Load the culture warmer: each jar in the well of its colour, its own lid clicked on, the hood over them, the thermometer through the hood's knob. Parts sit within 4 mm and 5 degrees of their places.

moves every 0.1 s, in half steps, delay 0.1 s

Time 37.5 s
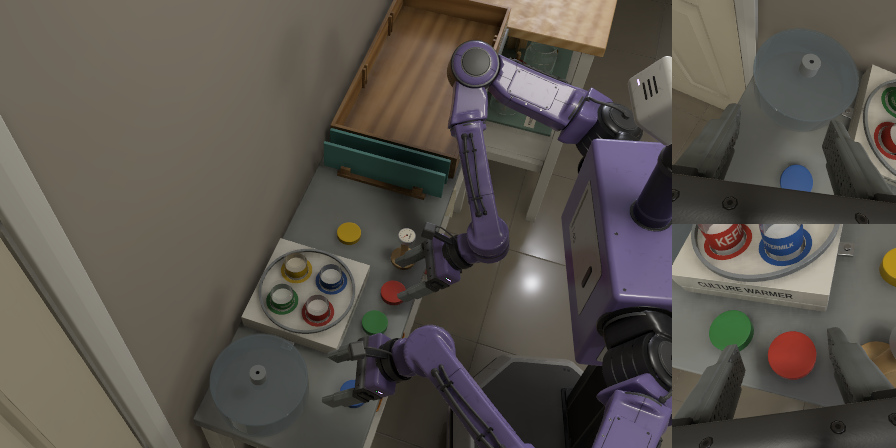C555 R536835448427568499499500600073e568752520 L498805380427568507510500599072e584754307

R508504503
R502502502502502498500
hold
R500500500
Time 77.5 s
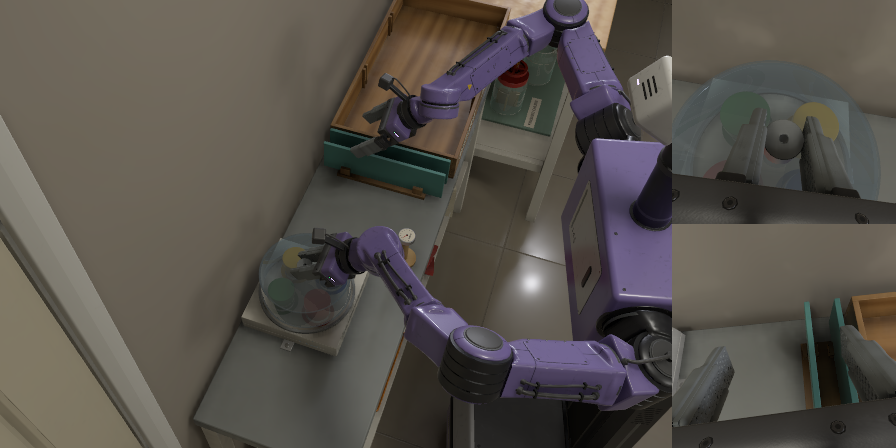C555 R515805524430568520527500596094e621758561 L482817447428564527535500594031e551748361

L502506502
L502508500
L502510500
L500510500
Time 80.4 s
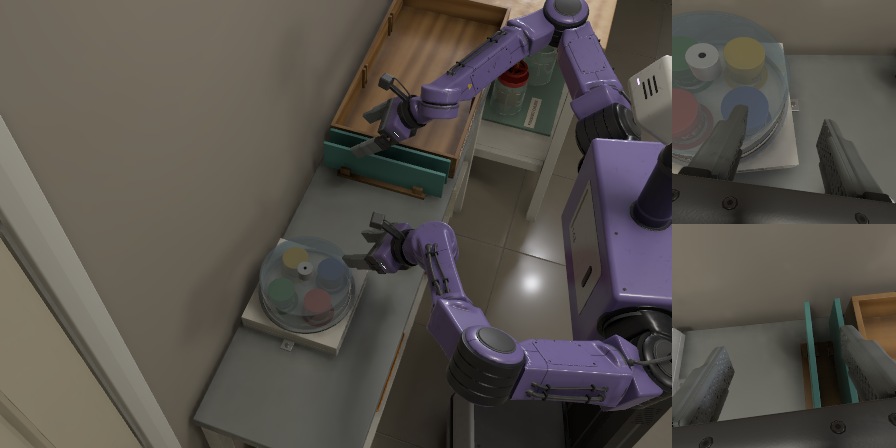C555 R515805524430568520527500596094e621758561 L514816457438565543557500582062e554741359

L630510551500532498500
L609510541498526498500
L582506532500518498500
L548504517
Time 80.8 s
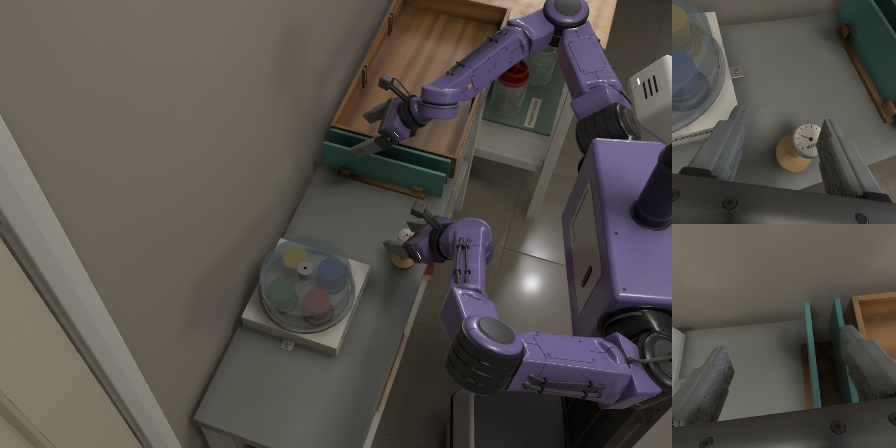C555 R515805524430568520527500596094e621758561 L535817465448566554572500570062e554741363

L523502508500504500500
hold
hold
hold
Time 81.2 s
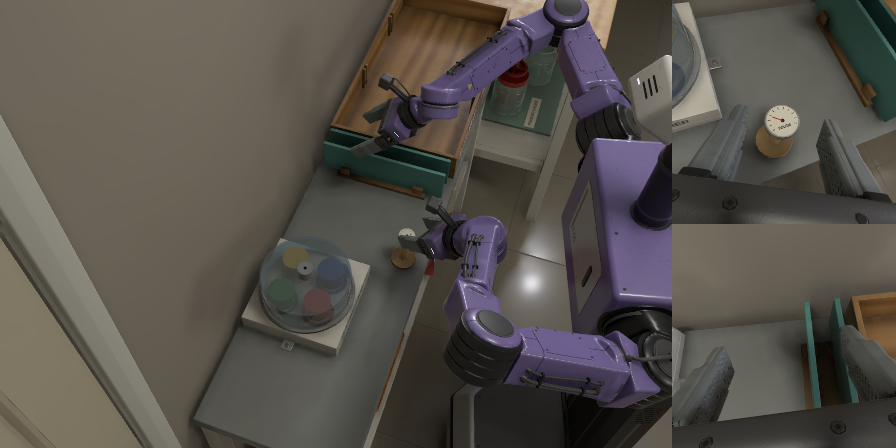C555 R515805524430568520527500596094e621758561 L541818468450566556574500567062e553741365

L495510507
L487522513
L478540524
L471550529
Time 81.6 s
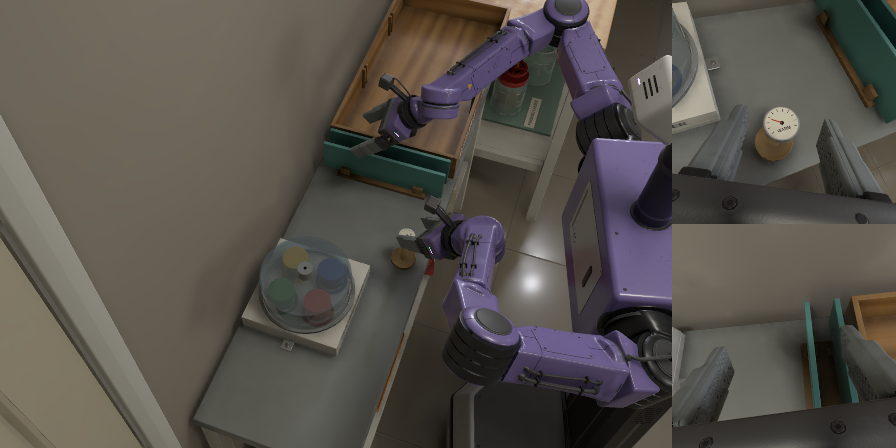C555 R515805524430568520527500596094e621758561 L541819469450566556575500567062e553742366

L473550529
L478542524
L487526515
hold
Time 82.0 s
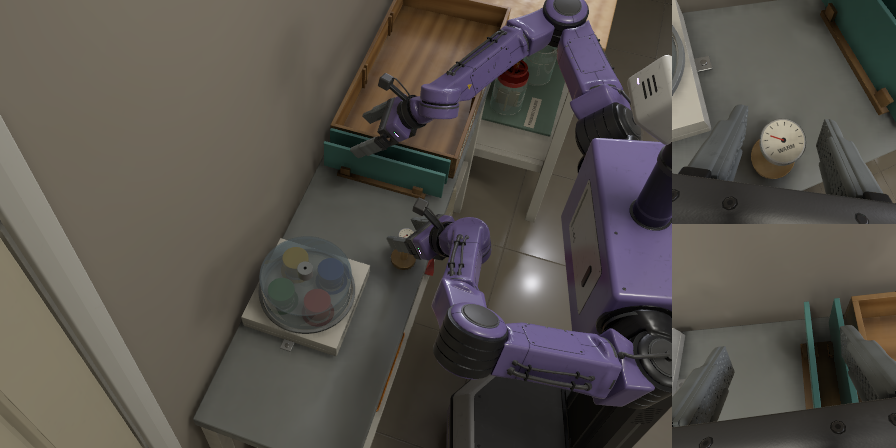C555 R515805524430568520527500596094e621758561 L536827473450566556574500567062e551748371

L498504502
hold
hold
L500500500500500500460
L500500500500500500460
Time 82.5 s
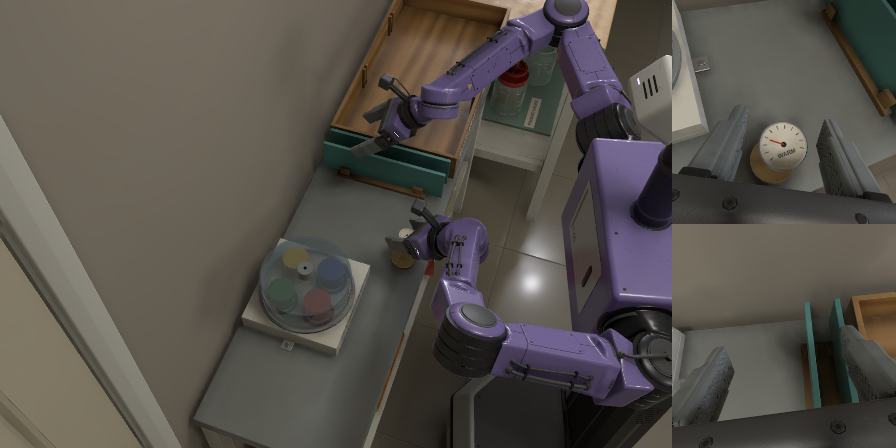C555 R515805524430568520527500596094e621758561 L535828474450566556575500567062e551750372

L500500500500500500460
L500500500500500500490
L500490500500500500490
L500472500500500500490e508472497
L500446500e513456491
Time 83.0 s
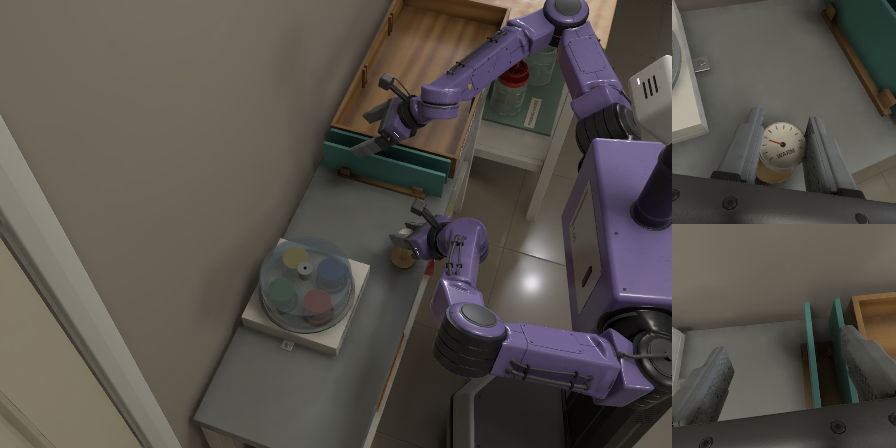C555 R515805524430568520527500596094e621758561 L535828474450566556575500567036e551750372

L502422498
L500410498
L496406498
L479416490500496500500
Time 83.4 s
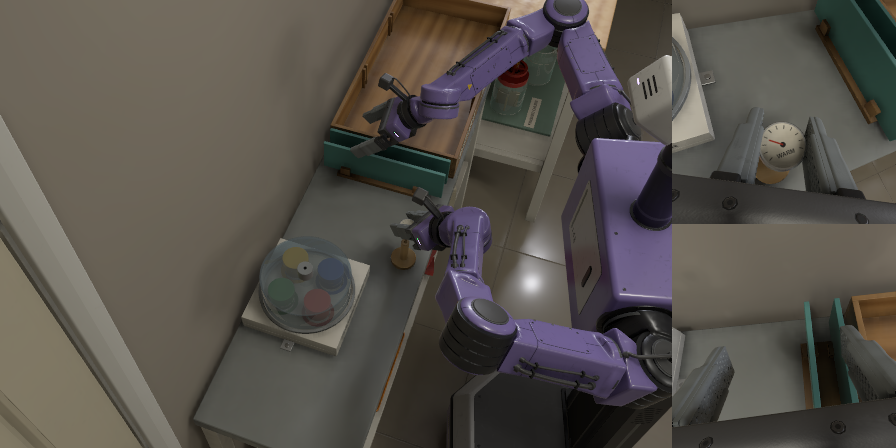C555 R515805524430568520527500596094e621758561 L535818474450566556575500567036e553742370

L451428477500494498500
L418438460500488498500
L392448448500484498500
L377456440500480500500
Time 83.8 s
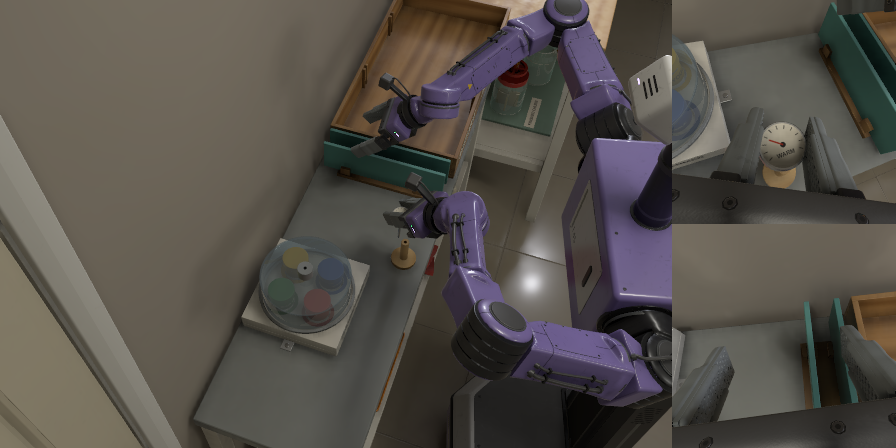C555 R515805524430568520527500596094e621758561 L531806472449566555573500568036e556735364

L369460437500478500500
L367464435500478500500
L367466433498478498500
L369472433498480498500
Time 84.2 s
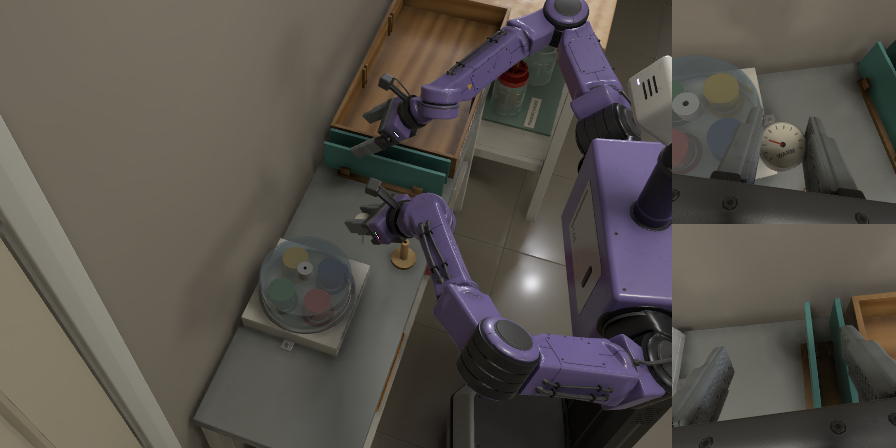C555 R515805524430568520527500596094e621758561 L511799463444567549565500576036e557735357

L371478436500480500500
L390492445500484500500
L420508460
L453516475500494500500
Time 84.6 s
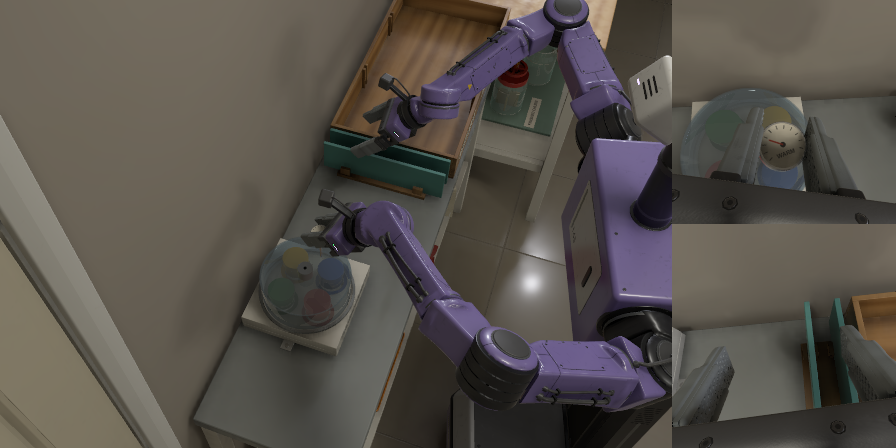C555 R515805524430568520527500596094e621758561 L488794451439568541555499583036e556737355

L479514488
L491506495
hold
hold
